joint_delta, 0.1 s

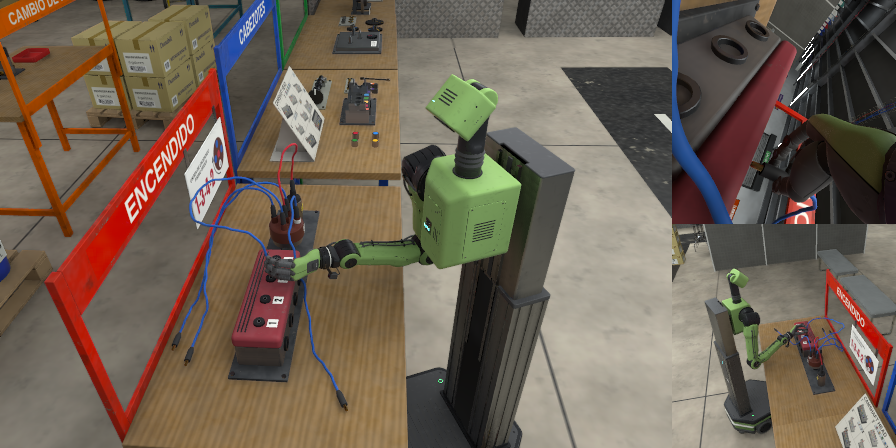R joints -15 10 126 -13 -74, 508 -221 181, 84 -54 3, 53 83 17, 9, tips 13 32 125, 30 54 126, 3 58 126, -13 54 122. Torso joints 692. Base. Camera 655 922 1149, -23 -77 -59, -95 31 -3

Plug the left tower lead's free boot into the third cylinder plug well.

R498498492510497491t505536484i489482492m502489495r501494497 B500500500
